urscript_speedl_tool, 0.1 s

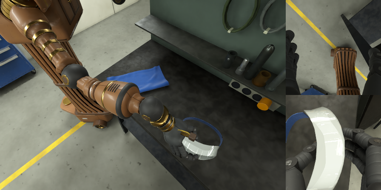R 140 589 157, 61 72 -32, -55 10 -83, 37, tips 0 -28 144, 23 22 147, 0 26 146, -23 25 147. L 130 583 1102, 0 100 0, -2 0 -100, 126, tips 0 76 145, 23 -74 147, 0 -74 147, -23 -74 147. Camera 696, -6 83 56, 100 7 0

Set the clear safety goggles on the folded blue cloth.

speedl(in_tool([-0.007, -0.008, -0.007, 0.00, 0.00, 0.00]), a=5) # right
rq_move(210) # right
set_thumb([0.000, 0.000, 0.000]) # right
set_index([0.000, 0.000, 0.000]) # right
set_middle([0.000, 0.000, 0.000]) # right
set_ring([0.000, 0.000, 0.000]) # right
speedl(in_tool([0.000, 0.000, 0.000, 0.00, 0.00, 0.00]), a=5) # left
rq_move(0) # left
set_thumb([0.000, 0.000, 0.000]) # left
set_index([0.000, 0.000, 0.000]) # left
set_middle([0.000, 0.000, 0.000]) # left
set_ring([0.000, 0.000, 0.000]) # left
